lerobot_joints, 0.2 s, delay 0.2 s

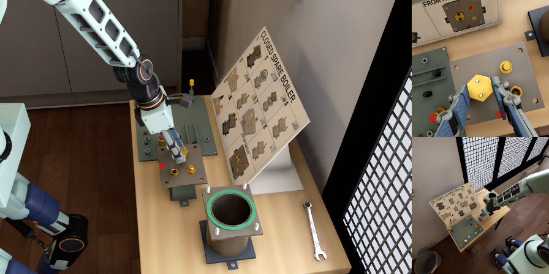R joints 5 24 19 129 -52 12 55, 483 82 895, 34 3 -94, 9 -100 0, 37. Torso joints 360. Base. Camera 458 -718 1735, 8 71 -70, 100 -7 5
{"j1.pos": 5.4, "j2.pos": 24.3, "j3.pos": 19.0, "j4.pos": 129.3, "j5.pos": -52.1, "j6.pos": 12.2, "j7.pos": 55.1, "grip.pos": 27, "t1.pos": 360.3, "forward.pos": 0.0, "left.pos": 0.0, "turn_left.pos": 0.0}

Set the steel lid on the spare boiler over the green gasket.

{"j1.pos": 10.5, "j2.pos": 22.9, "j3.pos": 24.6, "j4.pos": 129.4, "j5.pos": -50.5, "j6.pos": 14.6, "j7.pos": 53.0, "grip.pos": 20, "t1.pos": 360.4, "forward.pos": 0.0, "left.pos": -0.1, "turn_left.pos": 0.0}
